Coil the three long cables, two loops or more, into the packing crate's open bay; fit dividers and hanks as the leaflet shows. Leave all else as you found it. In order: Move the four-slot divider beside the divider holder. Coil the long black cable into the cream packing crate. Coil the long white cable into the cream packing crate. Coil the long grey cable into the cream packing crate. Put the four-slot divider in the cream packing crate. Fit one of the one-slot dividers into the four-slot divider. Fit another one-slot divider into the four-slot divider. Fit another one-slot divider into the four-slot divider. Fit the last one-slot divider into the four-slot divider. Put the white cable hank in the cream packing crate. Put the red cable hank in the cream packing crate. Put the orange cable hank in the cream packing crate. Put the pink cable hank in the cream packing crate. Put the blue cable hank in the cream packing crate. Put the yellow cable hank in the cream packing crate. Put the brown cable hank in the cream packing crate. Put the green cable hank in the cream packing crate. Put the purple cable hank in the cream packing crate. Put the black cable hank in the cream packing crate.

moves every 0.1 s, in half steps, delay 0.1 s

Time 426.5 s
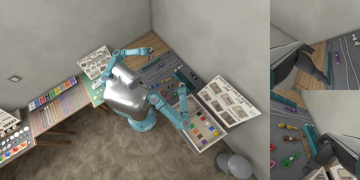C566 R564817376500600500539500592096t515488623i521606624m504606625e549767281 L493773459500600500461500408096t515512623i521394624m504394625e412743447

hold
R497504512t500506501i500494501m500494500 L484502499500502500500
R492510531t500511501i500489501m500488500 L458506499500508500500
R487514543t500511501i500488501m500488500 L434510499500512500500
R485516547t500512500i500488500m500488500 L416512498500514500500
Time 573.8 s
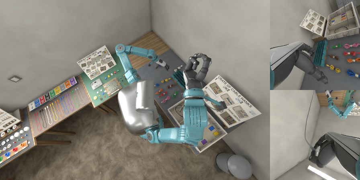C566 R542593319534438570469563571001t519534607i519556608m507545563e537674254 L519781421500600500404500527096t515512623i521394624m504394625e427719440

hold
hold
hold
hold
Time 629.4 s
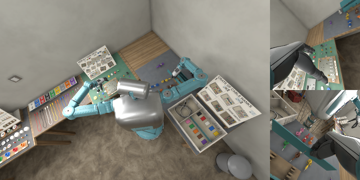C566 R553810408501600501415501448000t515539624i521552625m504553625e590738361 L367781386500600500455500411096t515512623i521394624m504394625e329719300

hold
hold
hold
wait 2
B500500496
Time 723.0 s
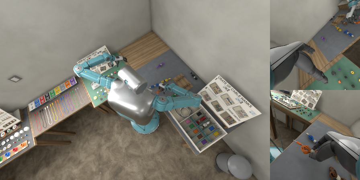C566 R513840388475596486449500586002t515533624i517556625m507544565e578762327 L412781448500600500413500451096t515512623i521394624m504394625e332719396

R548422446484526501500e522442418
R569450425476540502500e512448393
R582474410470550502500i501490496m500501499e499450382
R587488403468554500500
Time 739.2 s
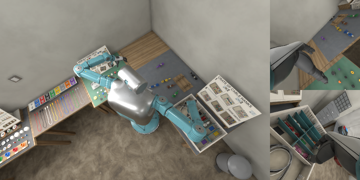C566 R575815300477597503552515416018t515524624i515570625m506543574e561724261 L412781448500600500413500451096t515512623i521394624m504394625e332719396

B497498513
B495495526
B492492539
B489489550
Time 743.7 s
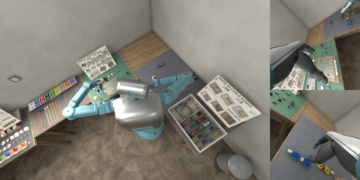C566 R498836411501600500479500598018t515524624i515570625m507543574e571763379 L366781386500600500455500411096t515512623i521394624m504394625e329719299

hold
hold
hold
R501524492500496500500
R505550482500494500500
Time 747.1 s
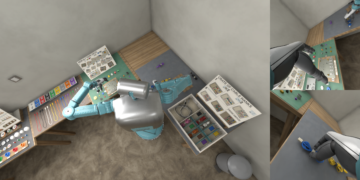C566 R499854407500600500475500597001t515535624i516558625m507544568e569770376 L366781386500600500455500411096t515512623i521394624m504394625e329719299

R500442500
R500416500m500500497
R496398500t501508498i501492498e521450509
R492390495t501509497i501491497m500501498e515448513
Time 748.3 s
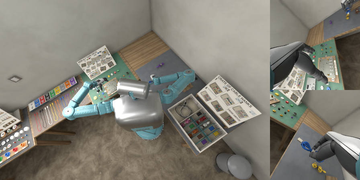C566 R495815404500600500475500597002t515535624i516558625m507545563e574755380 L366781386500600500455500411096t515512623i521394624m504394625e329719299

Rm500499503 B492495489
B478488472
B465482455
B458479447
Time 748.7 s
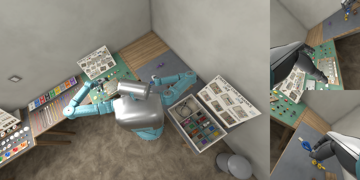C566 R500815400500600500479500598002t515535624i516559626m507544566e579755372 L371782387501600500452500413096t515512623i521394624m504394625e332719300

B459479448
B467483459
B482491477
hold
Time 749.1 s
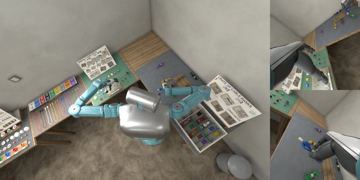C566 R524815375500600500494500600002t515535624i516559626m507544566e598755337 L395781382500600500439500421096t515512623i521394624m504394625e342719304

hold
hold
hold
hold
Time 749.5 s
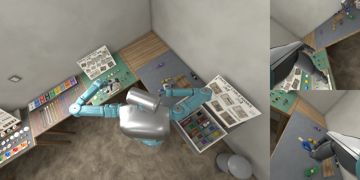C566 R525815374500600500495500600002t515535624i516559626m507544566e598755335 L396781382500600500438500421096t515512623i521394624m504394625e342719304

hold
hold
hold
hold
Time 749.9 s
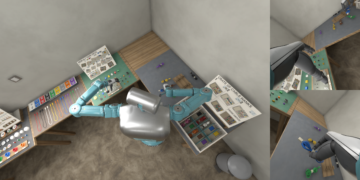C566 R525815374500600500495500600002t515535624i516559626m507544566e598755335 L396781382500600500438500421096t515512623i521394624m504394625e342719304

R527504492494512498500
R557510484486526497500
R588514475480540495500
R610518468475550494500
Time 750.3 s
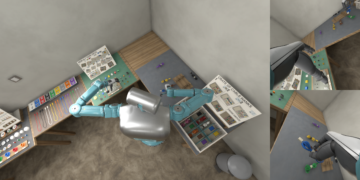C566 R531816372501600495504505600002t515535624i516559626m507544566e601754332 L396781382500600500438500421096t515512623i521394624m504394625e343719304

R619518461473556494500
R623514453471560492500t500505499i501494498
R622508445473560492500t500506498i501493497
R620506437477560492500t500507498i501492497m500501499
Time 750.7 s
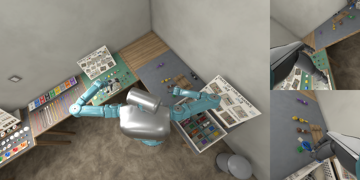C566 R556819364499597476542522588002t515535624i516559626m507544566e608749318 L396781382500600500438500421096t515512623i521394624m504394625e343719304

R615504427477562492500t500509497i501492497m500501498
R611502422477562492500t501510497i502491497
R606500416479562491500i502490497m500500498
R602500410481564489500
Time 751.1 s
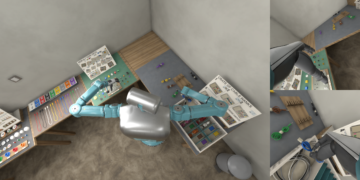C566 R580820348490592463577531555001t515535624i516558625m507545564e612741301 L396781382500600500438500421096t515512623i521394624m504394625e343719304

R597500403483564487500
R591500399483564487500e495472432
R584500394485566487500t501509498i501491497e489478433
R578500390487566487500t501510497
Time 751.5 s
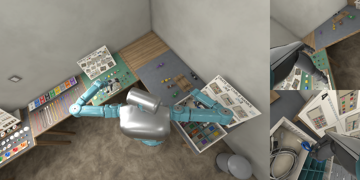C566 R601820328478588459595528509001t515535624i516558625m507545563e611734286 L396781382500600500438500421096t515512623i521394624m504394625e343719304

R572500382487566485500t501508497i501492497
R565500381489566485500t501507498i501493498
R556498384489566483500t501508498i501492497
R548498386489568481500t501507498i501493498e483484459
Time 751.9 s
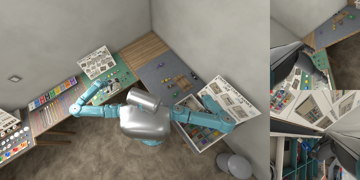C566 R616820304467588465590518460001t515535624i516558625m507545563e608728273 L396781382500600500438500421096t515512623i521394624m504394625e343719304

R542502387491570481500t501508497i501492497e483492463
R536512393493566480500t501507498i501493498e488498475
R526540422493544486500t500504499i500496499e502512502
R515570455495520492500t501505499i501495499m500500501
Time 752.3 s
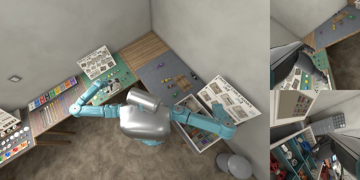C566 R626821280464591477560503420002t515535624i516558625m507545563e605725265 L396781382500600500438500421096t515512623i521394624m504394625e343719304

R507582483t501506499i501494498
R502580496500500498500t501507498i501492497
R500562500t501508498i501491497
R500544500t501510497i501491497m500500499
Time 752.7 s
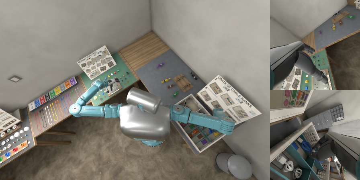C566 R628835274465591478552500415002t515535624i516558625m507545564e609732274 L396781382500600500438500421096t515512623i521394624m504394625e343719304

R500522500
Ri501490497
R500500502t501508497i501492497
Rt501505498i501495498
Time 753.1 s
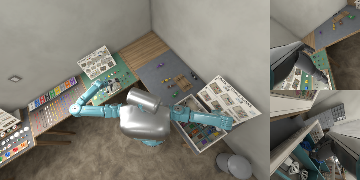C566 R628843274466591478553500415001t515535624i516558625m507545563e610735279 L396781382500600500438500421096t515512623i521394624m504394625e343719304

Rt500503499i500497499m500500501
R500500498t500501500i500499500m500500501
Rt500500501i500500501m500500499
Rt500499500i500501500m500500499
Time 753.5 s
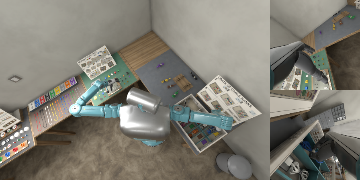C566 R628843274466591478553500415003t515534624i516559626m507545564e610735279 L396781382500600500438500421096t515512623i521394624m504394625e343719304

Rt500499500i500501500
Rt500498499i500502499
Rt500494500i499506500m500500502
R502494502t500492500i499509500
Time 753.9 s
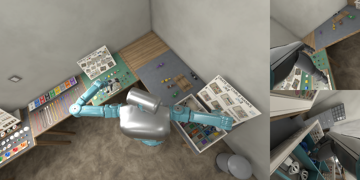C566 R628843274466591478553500415006t515532624i516561625m507545563e610735279 L396781382500600500438500421096t515512623i521394624m504394625e343719304

R506488502i499509500m499499507
R510480503i500507500m499499504
R512468505i500506500m500498505
R513448507m500499504
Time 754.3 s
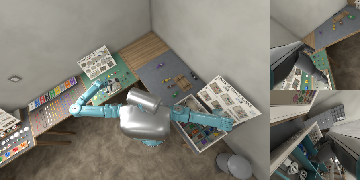C566 R629840275466591478553500415016t515525624i515569625m506544569e610733277 L396781382500600500438500421096t515512623i521394624m504394625e343719304

R509432507i500499500
R499420508m500501504
R489418511m500501502
R483428513
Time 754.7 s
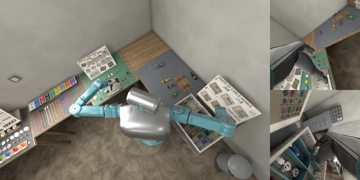C566 R630825277466592479553500415017t515525624i515570625m507543573e607727269 L396781382500600500438500421096t515512623i521394624m504394625e343719304

R481444513
R487470511
R494490504m500500501
hold
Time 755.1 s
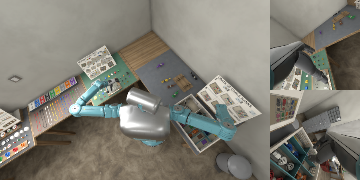C566 R627815279466592478553500415017t515525624i515570625m507543574e603722263 L396781382500600500438500421096t515512623i521394624m504394625e343719304

hold
B500500503
B499500512
B496499526
B494498539
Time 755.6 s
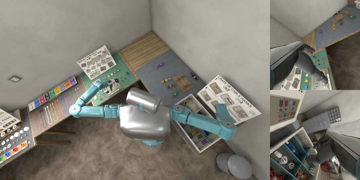C566 R627815281466591478554500416017t515525624i515570625m507543574e604722265 L395781381500600500439500421096t515512623i521394624m504394625e342719302

B493497550
B492497559
B491496567
B490496571
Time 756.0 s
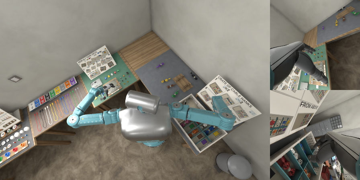C566 R628815300470591473566500425017t515525624i515570625m507543574e607722281 L383781365500600500452500413096t515512623i521394624m504394625e343719279

B490496573
B490496573
B490496570
B491496564
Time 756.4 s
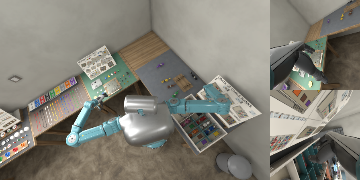C566 R623815329476591467581500441017t515525624i515570625m507543574e607722306 L370781338500600501472501404096t515512623i521394624m504394625e350719245

B492497556
B494498546
B495498534
B497499521
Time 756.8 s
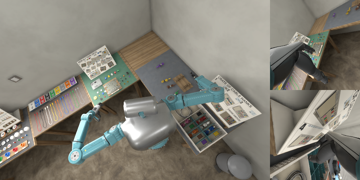C566 R615815351482591463590500456017t515525624i515570625m507543574e603722325 L364781315500600501489501401096t515512623i521394624m504394625e361719221

B499500509
hold
hold
hold
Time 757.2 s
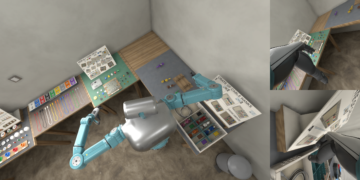C566 R612815355484591463592500460017t515525624i515570625m507543574e602722330 L364781310500600500493500400096t515512623i521394624m504394625e364719215

hold
R477504518502482500500
R453508540502462502500
R430510557502444502500
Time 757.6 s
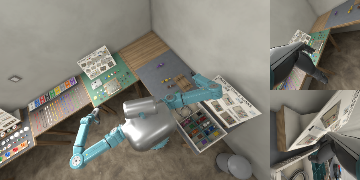C566 R611815357486592463593500464017t515525624i515570625m507543574e602722330 L364781310500600500493500400096t515512623i521394624m504394625e364719215

R415512568502432504500
R407514573504426504500
R407516573504426504500
R407516573504426504500
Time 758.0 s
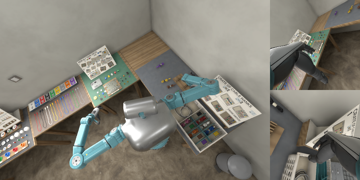C566 R597817368500592461600502504017t515525624i515570625m507543574e600725340 L364781310500600500493500400096t515512623i521394624m504394625e364719215

R407516573504426504500
R405514573504426506500
R405514573502426506500
R405514573502426504500
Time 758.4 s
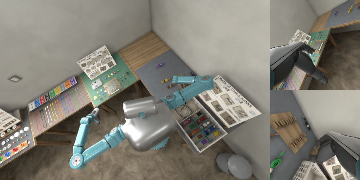C566 R575821386519593470579504561017t515525624i515570625m507543574e596732352 L364781310500600500493500400096t515512623i521394624m504394625e364719215

R407516573504426504500
R407516573504426506500
R407516573504426506500
R407516573504424504500
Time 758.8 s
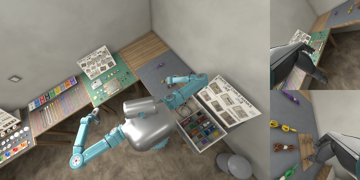C566 R555824402529594485535504594017t515525624i515570625m507543574e590740361 L364781310500600500493500400096t515512623i521394624m504394625e364719215

R409516573504424504500
R413518573504426506500e476514528
R421524568504432506500
R445538546504456504500
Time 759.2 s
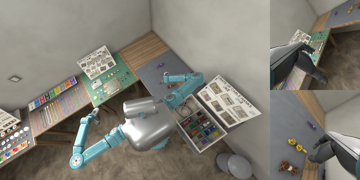C566 R535828418530595504480502598017t515525624i515570625m507543574e585745368 L364781310500600500493500400096t515512623i521394624m504394625e364719215

R473552520502480502500
R492538507500494502500
hold
hold
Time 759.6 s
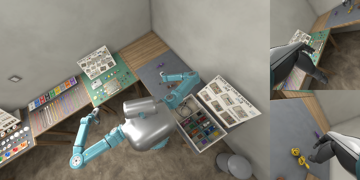C566 R527836425527596512460500592017t515525624i515570625m507543574e580749372 L364781310500600500493500400096t515512623i521394624m504394625e364719215

hold
hold
hold
R502500500
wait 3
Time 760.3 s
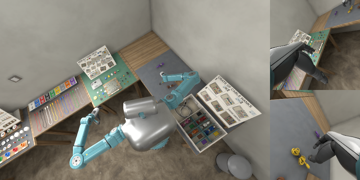C566 R527836425526596511460500592017t515525624i515570625m507543574e580749372 L364781310500600500493500400096t515512623i521394624m504394625e364719215

R504526494500504500500
R507550487500508500500
R507564485500510500500
R503562488500508500500
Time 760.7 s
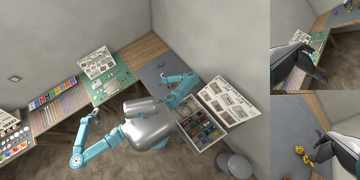C566 R528843423527596510464500593017t515525624i515570625m507543574e579751372 L364781310500600500493500400096t515512623i521394624m504394625e364719215

R502554494
R502542498
R500522500
R500508498
